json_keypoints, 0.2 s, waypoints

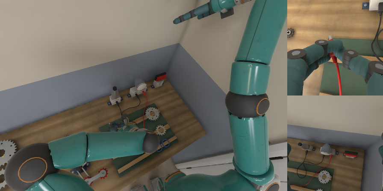R 647 -156 527, 60 29 -75, 36 -93 -8, 126, tips 0 -75 146, 12 74 147, -12 74 147. L 459 179 141, 60 36 -72, 24 -93 -27, 0, tips 0 7 143, 12 2 141, -12 -14 147. Camera 258 215 771, 43 -31 -85, -35 -92 16
{"right": {"points": [575.4, -191.2, 616.7, 621.1, -88.2, 532.9, 673.3, -224.2, 521.5], "thumb": [0.0, -74.9, 145.6], "index": [11.5, 73.6, 146.7], "middle": [-11.5, 73.6, 146.7]}, "left": {"points": [387.3, 136.1, 226.9, 461.3, 169.9, 138.1, 456.6, 188.6, 143.5], "thumb": [0.0, 6.8, 142.8], "index": [11.5, 2.4, 140.7], "middle": [-11.5, -13.5, 146.6]}}

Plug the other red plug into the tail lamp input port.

{"right": {"points": [575.1, -191.4, 617.2, 620.9, -88.3, 533.4, 673.1, -224.3, 522.1]}, "left": {"points": [374.5, 86.6, 230.5, 449.2, 117.6, 141.3, 444.7, 136.4, 146.4], "thumb": [0.0, -8.2, 134.8], "index": [11.5, 5.8, 138.7], "middle": [-11.5, 10.0, 135.1]}}
